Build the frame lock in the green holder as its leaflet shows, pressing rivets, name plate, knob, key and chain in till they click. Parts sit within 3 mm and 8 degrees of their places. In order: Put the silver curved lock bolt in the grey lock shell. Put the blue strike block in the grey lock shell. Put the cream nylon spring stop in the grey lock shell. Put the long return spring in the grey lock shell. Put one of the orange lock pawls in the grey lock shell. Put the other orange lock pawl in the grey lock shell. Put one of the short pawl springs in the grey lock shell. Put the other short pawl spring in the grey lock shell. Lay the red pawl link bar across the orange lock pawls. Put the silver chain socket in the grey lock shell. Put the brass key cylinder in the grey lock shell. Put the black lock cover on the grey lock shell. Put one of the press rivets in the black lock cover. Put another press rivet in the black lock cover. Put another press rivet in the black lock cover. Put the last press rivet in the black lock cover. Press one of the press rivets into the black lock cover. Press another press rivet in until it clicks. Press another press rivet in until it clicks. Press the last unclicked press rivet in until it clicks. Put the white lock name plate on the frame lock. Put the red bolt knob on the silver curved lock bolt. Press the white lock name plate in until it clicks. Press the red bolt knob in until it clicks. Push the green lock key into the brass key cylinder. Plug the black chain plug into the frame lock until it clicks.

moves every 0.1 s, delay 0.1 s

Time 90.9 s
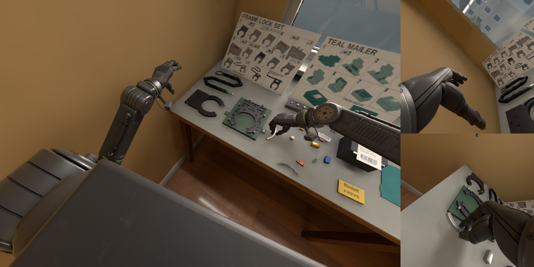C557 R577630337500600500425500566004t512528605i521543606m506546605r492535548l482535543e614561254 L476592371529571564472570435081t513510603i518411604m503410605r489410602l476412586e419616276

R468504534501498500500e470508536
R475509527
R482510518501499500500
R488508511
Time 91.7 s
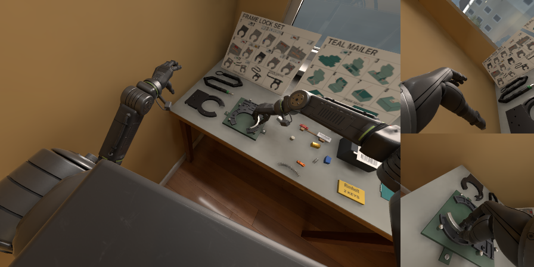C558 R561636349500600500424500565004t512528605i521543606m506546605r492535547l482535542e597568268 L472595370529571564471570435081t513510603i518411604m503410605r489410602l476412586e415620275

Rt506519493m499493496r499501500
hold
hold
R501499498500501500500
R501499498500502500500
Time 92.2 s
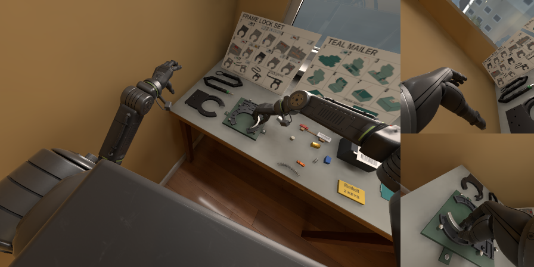C558 R561636349500600500424500565005t513527605i521543606m506546605r491536547l482535542e597568268 L472595370529571564471570435081t513510603i518411604m503410605r489410602l476412586e415620275

R501499498500503501500
R501500499500503501500
R500500499500503501500
R500500499500503501500
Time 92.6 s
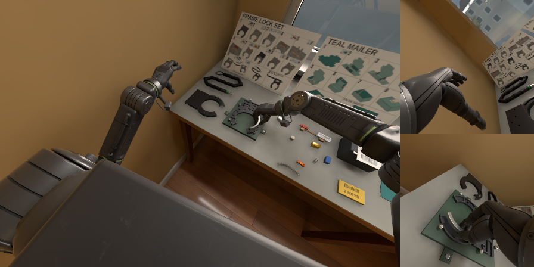C558 R561637349500600500426500567005t513527605i521543606m506546605r491536547l482535542e597568268 L472595370529571564471570435081t513510603i518411604m503410605r489410602l476412586e415620275

R500500498500503501500
R501500498500503501500
R501500498500503501500
R501500499500503501500
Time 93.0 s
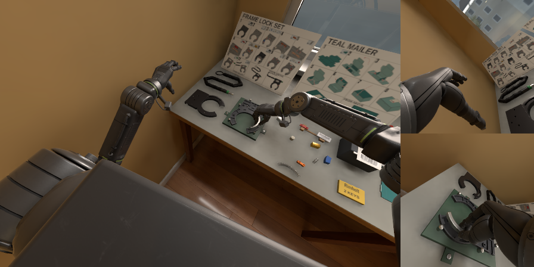C558 R561637349498600500428499569005t513527605i521543606m506546605r491536547l482535542e598568267 L472595370529571564471570435081t513510603i518411604m503410605r489410602l476412586e415620275

R500502499500503501500
R500504499
R500507499
R500508499t505520493m499494497
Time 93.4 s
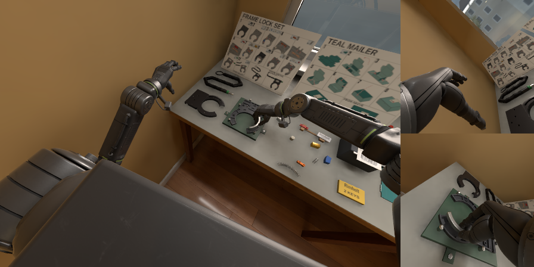C558 R562638349497600500430498572005t513527605i521544606m506546605r491536547l482535542e598568267 L472595370529571564471570435081t513510603i518411604m503410605r489410602l476412586e415620275

R500507499
R500506498
hold
hold
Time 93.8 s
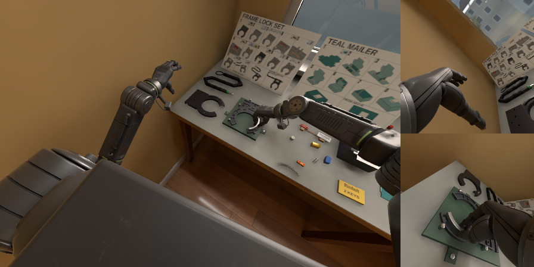C558 R562640349497600500430498572005t513528605i521544606m505546605r491536547l482535542e597570267 L472595370529571564471570435081t513510603i518411604m503410605r489410602l476412586e415620275

hold
R501502498
R502501497
R502501498
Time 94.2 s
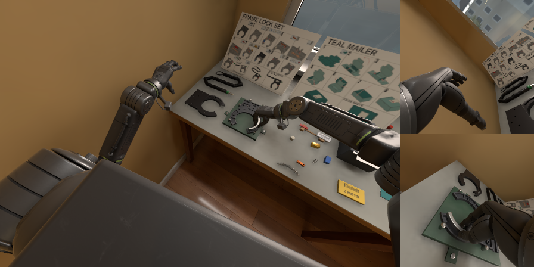C557 R566637351497600500430498572005t513527605i521544606m505546605r491536547l482535542e602567269 L476592371529571564472570435081t513510603i518411604m503410605r489410602l476412586e419616276

R502501499
R501501501
R500501501
R499501501
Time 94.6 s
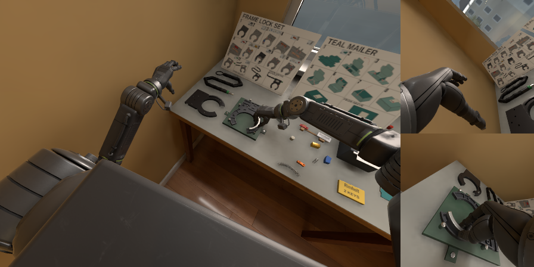C557 R566637351497600500430498571005t514528605i521544606m505546605r491536547l482535542e602567268 L476592371529571564472570435081t513510603i518411604m503410605r489410602l476412586e419616276

R498501500
R497501499i497493497m499495498
hold
R497502498
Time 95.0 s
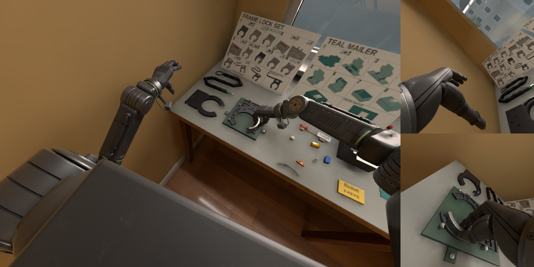C557 R566637351497600500430498572005t514527605i520544606m505546605r491536547l482535542e601567269 L476592371529571564472570435081t513510603i518411604m503410605r489410602l476412586e419616276

R498502497
R499502496
R500501496
R501501496
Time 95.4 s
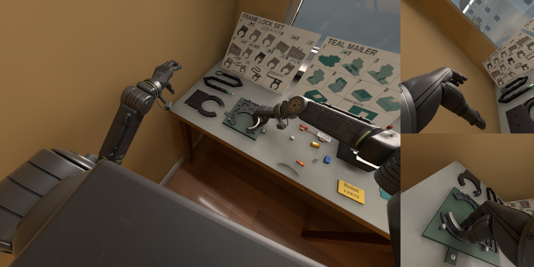C557 R565637351497600500430498572005t513527605i519544606m505546605r491536547l482535542e601567269 L476592371529571564472570435081t513510603i518411604m503410605r489410602l476412586e419616276

R502501497
R502500498
R502499499t504520493
R501500500
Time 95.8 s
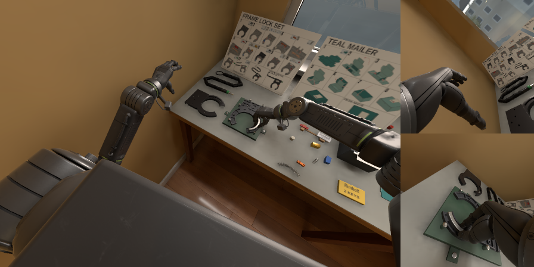C558 R562641348497600500430498572005t513527605i519544606m505546605r491536547l482535542e597570266 L472595370529571564471570435081t513510603i518411604m503410605r489410602l476412586e415620275

R499500501
hold
hold
hold
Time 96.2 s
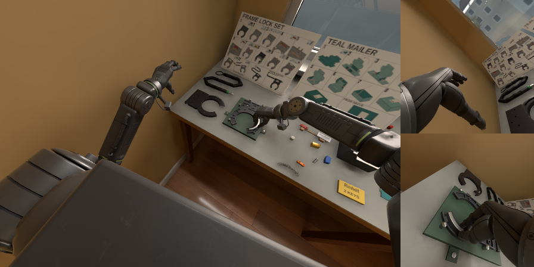C557 R566637350497600500430498571005t513527605i519544606m505546605r491536547l482535542e601567268 L476592371529571564472570435081t513510603i518411604m503410605r489410602l476412586e419616276

Rt503515495i499495498m500496498
Rt501505499i500499500m500499500
R500501499t500499500i500501500m500501500
Rt500499500i500501501m500501500
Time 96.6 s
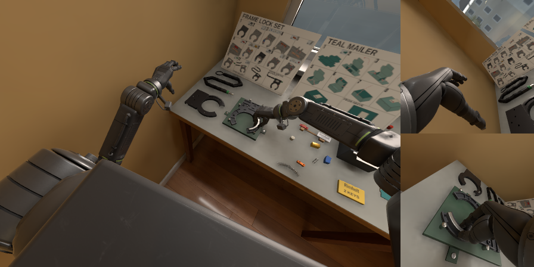C557 R566637350497600500430498571006t513527605i520544606m505547606r491536547l482535542e601567269 L476592371529571564472570435081t513510603i518411604m503410605r489410602l476412586e419616276

R500501499t500498500i499502501m500502500
Rt500497500m500503500
Rt500494500i499506500m500506500r500499501l500499501
Rt500494499i500512500r500500503
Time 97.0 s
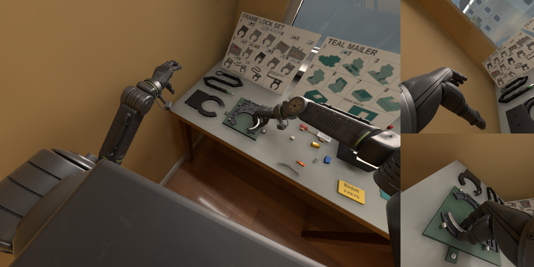C557 R566637351497600500430498571009t512525605i519546607m505549606r491536547l482535542e601567269 L476592371529571564472570435081t513510603i518411604m503410605r489410602l476412586e419616276

Ri501511500r500500504l501498504
Rt500499500i501505498r501497504l500499503
R500498499t500502500i501500498r500498504l501499505
R500495499r500499504
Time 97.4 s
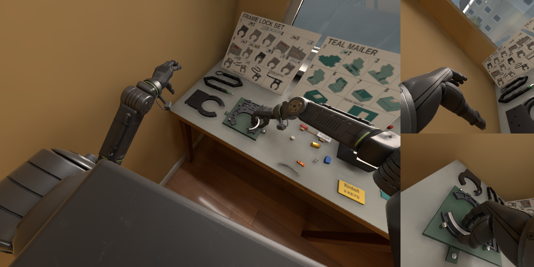C558 R562641349497600500430498572021t512521604i519555606m505554606r492534552l482533546e597571267 L472595370529571564471570435081t513510603i518411604m503410605r489410602l476412586e415620275

R500491499t500503500l501500503
R502483500t500503500r500500502e503488500
R504477503l500500501
R511477509
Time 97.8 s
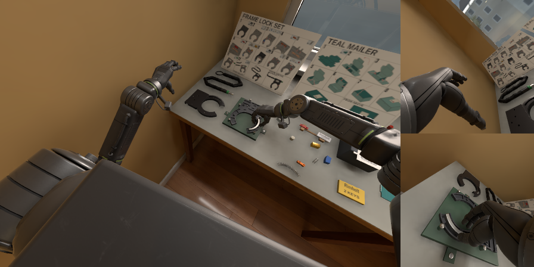C558 R562638349497600500431498572017t513524604i520554605m505554606r492534555l482533549e597569267 L472595370529571564471570435081t513510603i518411604m503410605r489410602l476412586e415620275

R517481516m501500500
R519487517
R516491515
R511495509
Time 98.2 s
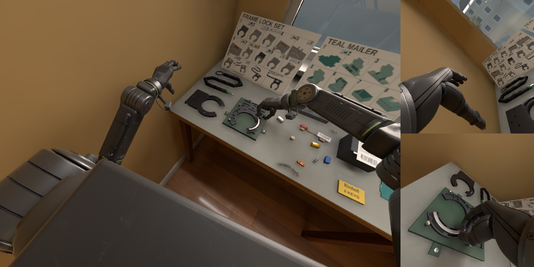C557 R571628356497600499430498571016t513525604i520554605m506554606r492534555l482533550e600563270 L476592371529571564472570435081t513510603i518411604m503410605r489410602l476412586e419616275

hold
hold
hold
hold
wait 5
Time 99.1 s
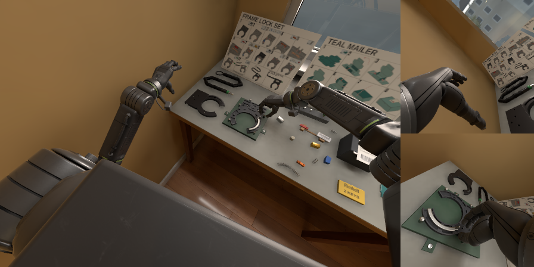C558 R569631356497600500430498572016t513525604i520554605m506554606r492534555l482533550e594568270 L472595370529571564471570435081t513510603i518411604m503410605r489410602l476412586e415620275

Ri500501501m500499500
Rt500493501i500509502m499495497
Rt499481502i497522502m499484481
Rt500470500i494530499m499483466
Rt500471498i494526497m501490464
Rm501498479
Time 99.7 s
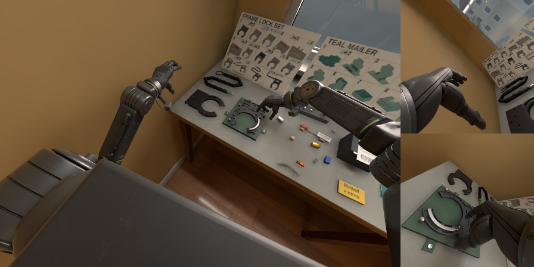C558 R569631356497600500430498572042t512503606i516580607m505536579r492534555l482533550e594568270 L472595370529571564471570435081t513510603i518411604m503410605r489410602l476412586e415620275

Ri498505498m500500492
Rm500500496
hold
Rm500501498
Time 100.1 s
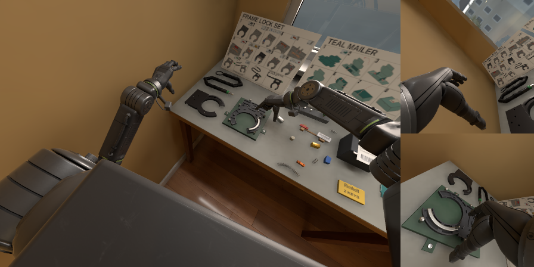C558 R569631356497600500430498572059t512490603i513586605m505536564r492534555l482533550e594568270 L472595370529571564471570435081t513510603i518411604m503410605r489410602l476412586e415620275

R501499498500502500500t500508501i499496500
R506496494501505500500t500514501i499490500
R512494489501508499500t500515501i500489500
R520493483502513498500t500512500e524483481
R526494478502516497500t500506500i500493499
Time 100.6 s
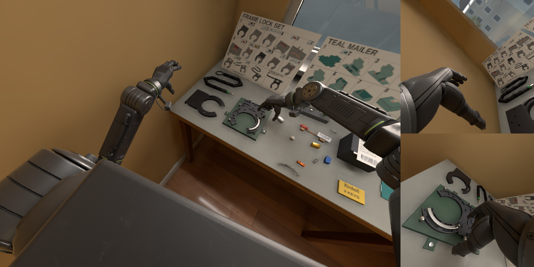C558 R571630355498600500434498575042t512502604i512576606m505537563r492534555l482533550e597566268 L472595370529571564471570435081t513510603i518411604m503410605r489410602l476412586e415620275

R531496473502520497500t500505500
R533498471502521497500i500498500
R534500470501522497500t501508499i501494500m500500498r500500499l500500499
R534501469501522497500t500501500i500499500m500500499r500501500l500500501
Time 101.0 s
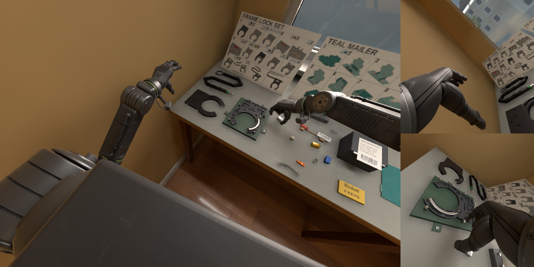C558 R581629347502600503451498587031t512509604i512570605m505537563r492534555l482533550e606558259 L472595370529571564471570435081t513510603i518411604m503410605r489410602l476412586e415620275

R534502469501523497500r500500501
R534502469501523496500m500500501r500500501l500500501e516489472
R535501470500523496500
R535501470500523496500
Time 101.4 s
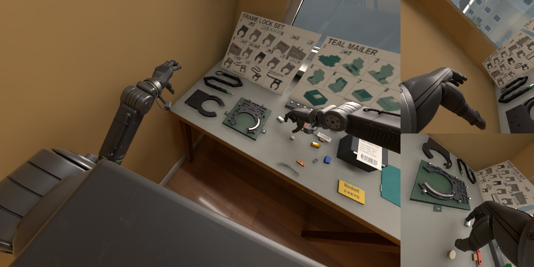C557 R597626339507600503475499597029t512511604i512568605m505537562r492534556l482533551e617547251 L476592371529571564472570435081t513510603i518411604m503410605r489410602l476412586e419616276

R536501471500523496500
R535502471500523495500
R535502471500523495500
R535502471499523495500
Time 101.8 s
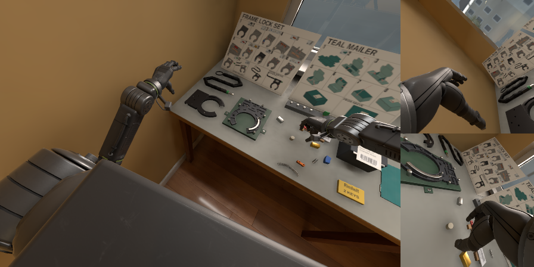C557 R611632327512599501501499600030t512510604i512568605m505537562r492534556l482533551e624555239 L478597368528571564472570435081t513510603i518411604m503410605r489410602l476412586e422621273

R536501471499523496500e506503479
R535502471498523496500e505500481
R535503471498523496500e504500483
R533505472498522496500e503501487
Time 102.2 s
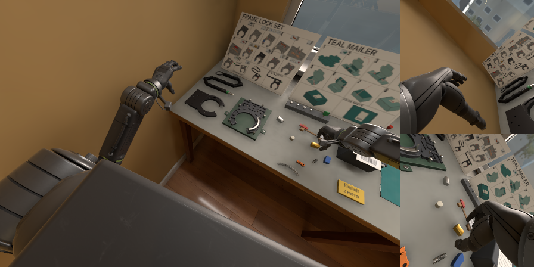C557 R623633318516599496527499596030t512510604i512568605m505537562r492534556l482533551e626556231 L478597368528571564472570435081t513510603i518411604m503410605r489410602l476412586e422621273

R530508476498521496500e501504493
R524511480498518496500
R519514484498515497500
R514515488498512497500
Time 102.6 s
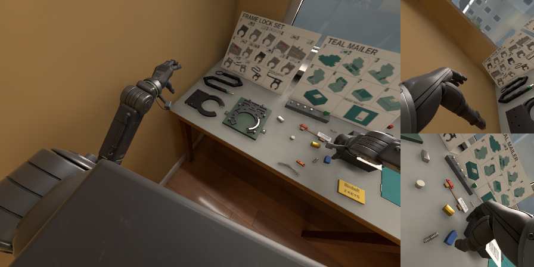C557 R631630311518598490550500586030t512510604i512568605m505537562r492534556l482533551e624551229 L476591371529571564472570435081t513510603i518411604m503410605r489410602l476412586e419616276

R509512492499509498500
R506508495499506499500
R502504497
hold
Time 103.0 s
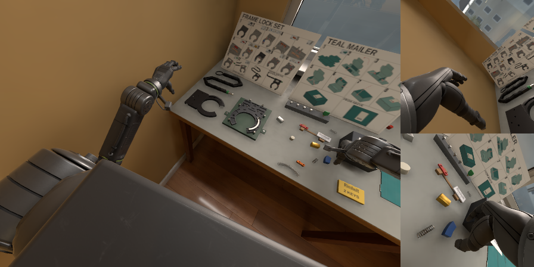C557 R636635307519597486560500580030t512510604i512568605m505537562r492534556l482533551e624554230 L476592371529571564472570435081t513510603i518411604m503410605r489410602l476412586e419616276

hold
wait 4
R496503501
R493507502
R491512503
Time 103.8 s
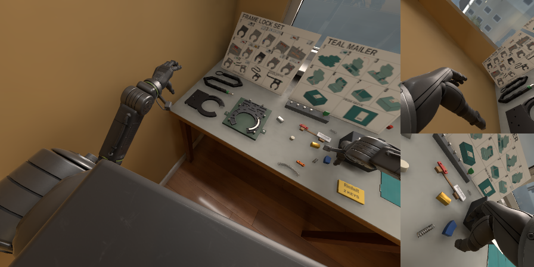C557 R636636307519597485561500579030t512510604i512568605m505537562r492534556l482533551e624554230 L476592371529571564472570435081t513510603i518411604m503410605r489410602l476412586e419616276

R491515503
R494514502
R496510501
hold
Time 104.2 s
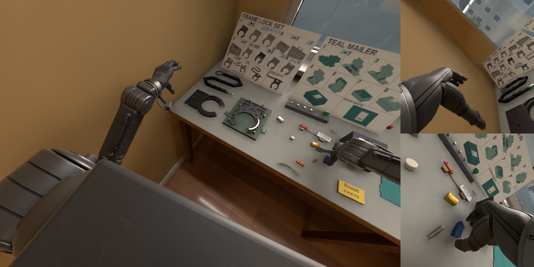C557 R633640309519597485561500579030t512510604i512568605m505537562r492534556l482533551e623557233 L476592371529571564472570435081t513510603i518411604m503410605r489410602l476412586e419616276

hold
hold
hold
Rt500505500i500495500
hold
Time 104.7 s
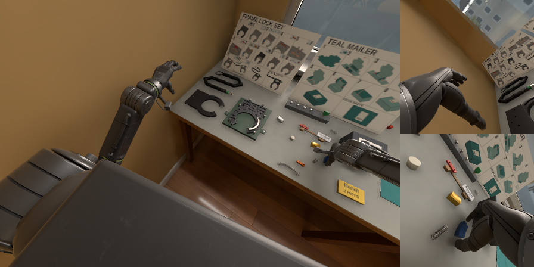C557 R633642309519597485561500579030t512510604i512568605m505537562r492534556l482533551e623558234 L476592371529571564472570435081t513510603i518411604m503410605r489410602l476412586e419616276

Rt500505500i500495500
Rt500504500i500495500
Rt500504500
Rt500504500i500496500
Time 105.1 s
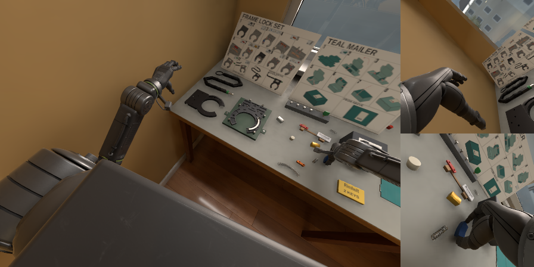C557 R633642309519597485561500579021t512516605i512562605m505537562r492534556l482533551e623558234 L476592371529571564472570435081t513510603i518411604m503410605r489410602l476412586e419616276

Rt500504500i500496500
Rt500499500i500496500
Rt501504499r500500499l500500499
Rt501509498i501493498m500500498r500500498l501500498
Rt501513498i501491498m500500497r500500497
Ri501490498l501500498
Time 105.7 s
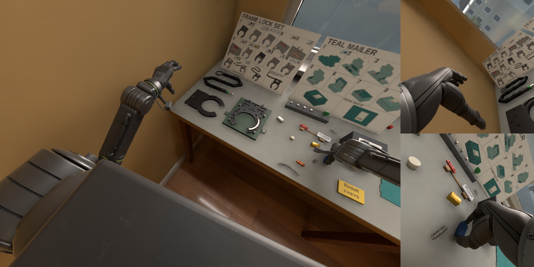C557 R633642309519597485561500579017t513518604i512559605m505537562r492534555l482533550e623558234 L476592371529571564472570435081t513510603i518411604m503410605r489410602l476412586e419616276

Rt500512498i501489498m500500497r500500498l501500498
Ri502488497r500500498
Rm500500497r500500498l500500498
Rt501512497i502487497r500500498l500500498
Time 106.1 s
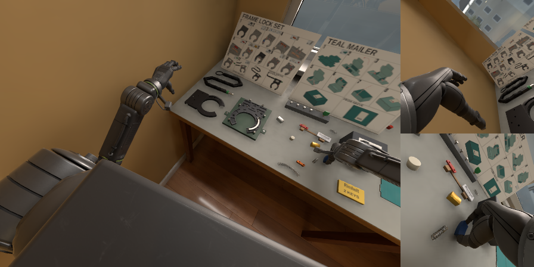C557 R633642309519597485561500579016t513520605i512560605m505537558r492534552l483533547e623558234 L476592371529571564472570435081t513510603i518411604m503410605r489410602l476412586e419616276

Rt501513497m500500497r500500498l500500498
Rr500500498l500500498
Rm500500498r500500498
R499494500t501514497i502486497m500500498r500501498l500501499
R498488500500499499500m500501498l500501499
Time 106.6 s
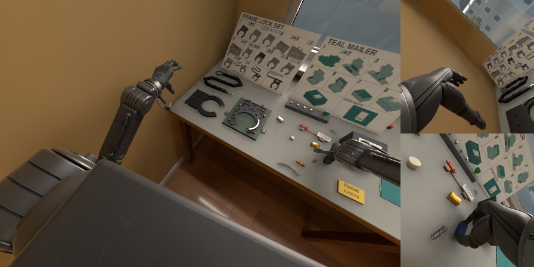C557 R633642309519597485561500579016t513519605i513559605m505537555r492533549l482533544e623558234 L476592371529571564472570435081t513510603i518411604m503410605r489410602l476412586e419616276

R495477502500497499500t501514496i502486496
R489469504500495500500t501515496r500501499l500501499e502485497
R475467512500492500500i501485496e500485504
R460472519500489500500e497486515
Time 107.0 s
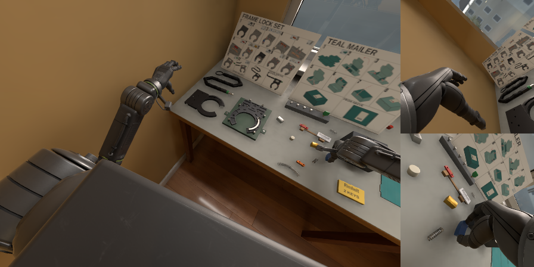C558 R627639308520597486559500580016t513519604i513559605m505538553r492535548l482534543e619558230 L472595370529571564471570435081t513510603i518411604m503410605r489410602l476412586e415620275

R449482525500488500500r499501499
R443491529500488500500
R441496530500488500500
R440498530500488500500
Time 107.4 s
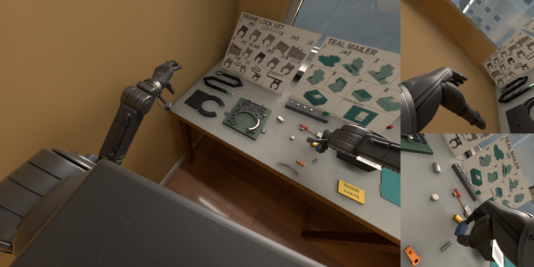C557 R617629317522597489548500588016t513520604i512559605m505538553r491536547l482535543e622552239 L476592371529571564472570435081t513510603i518411604m503410605r489410602l476412586e419616276

R440499529500488501500e481502541
R440499530500489501500e478502542
R441499530500489501500e476501541
R441499530501488500500e474504539
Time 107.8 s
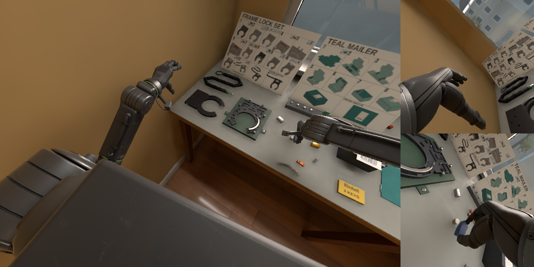C557 R597628328523597491536500593016t513520604i512559605m505538553r491536547l482535543e616553252 L476592371529571564472570435081t513510603i518411604m503410605r489410602l476412586e419616276

R440499529501488500500e470504540
R440499529501488500500
R440499529500488501500
R441499530500488501500
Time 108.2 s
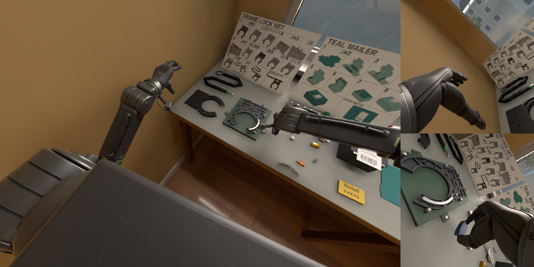C557 R577628338524597495523500597016t513520604i512559605m505538553r491536547l482535543e607554265 L476592371529571564472570435081t513510603i518411604m503410605r489410602l476412586e419616275

R441499530500488500500e461506533
R442499529501488500500e459506531
R445501527501489500500e460506527
R451504524501490501500e463508522
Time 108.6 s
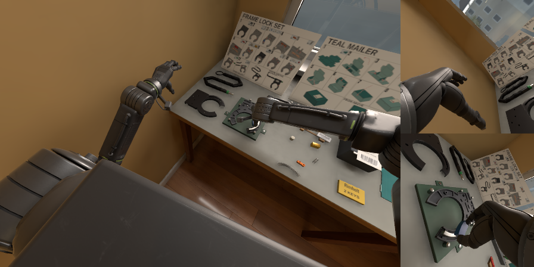C558 R553632348524597497510500600016t513520604i512559605m505538553r491536547l482535543e590559275 L472595370529571564471570435081t513510603i518411604m503410605r489410602l476412586e415620275

R461509519501492501500e468510517
R470512515501493500500
R480512510501495500500
R487510506501496500500
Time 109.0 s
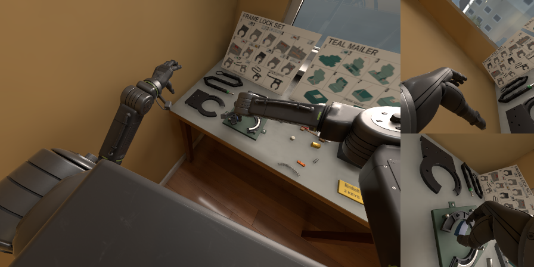C557 R543631356524597500499500600016t513520604i512559605m505538553r491536547l482535543e583559283 L476592371529571564472570435081t513510603i518411604m503410605r489410602l476412586e420616275

hold
hold
hold
hold
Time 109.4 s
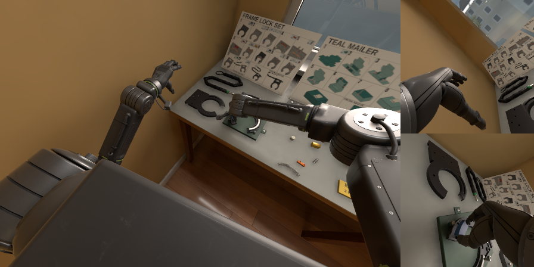C557 R539633358524597501495500600016t513520604i512559605m505538553r491536547l482535543e579561284 L476591371529571564472570435081t513510603i518411604m503410605r489410602l476412586e419616275

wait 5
R501499498
hold
hold
R501499499
hold
hold
hold
hold
Rt500514496i503485496
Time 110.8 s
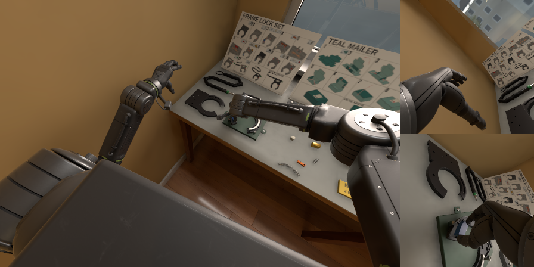C557 R540633358524597501496500600016t513520604i512559605m505538553r491536547l482535543e580561284 L476591371529571564472570435081t513510603i518411604m503410605r489410602l476412586e419616276

hold
hold
hold
R501500499498499503500
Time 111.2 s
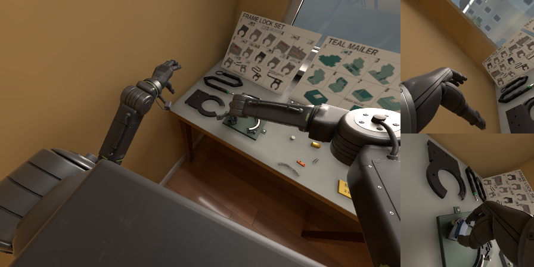C557 R540633358524597501496500600016t512520604i513559605m505538553r491536547l482535543e580561284 L476591371529571564472570435081t513510603i518411604m503410605r489410602l476412586e419616276

R501500499496499506500
R502500500494498510500
R503500500492498513500
R503500501492497514500
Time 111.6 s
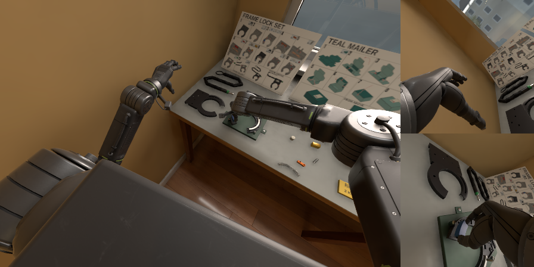C557 R540634358517598497494504600016t511520604i513559605m505538553r491536547l482535543e581561284 L476591371529571564472570435081t513510603i518411604m503410605r489410602l476412586e419616276

R503500501492498513500
R502500500494498510500t502514497
R501500500496499507500
R501502499498500504500
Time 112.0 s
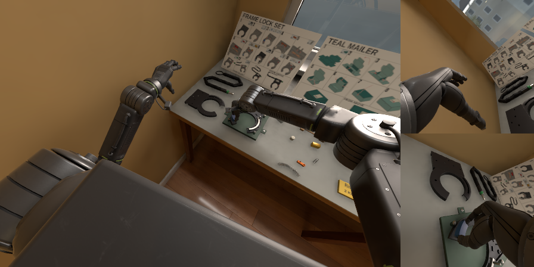C558 R536638358503599488491512599016t511520604i513559605m505538553r491536547l482535543e578566281 L472595370529571564471570435081t513510603i518411604m503410605r489410602l476412586e415620275

R501504499499500502500
R501504500
Rt503515497
R500501501502500500500
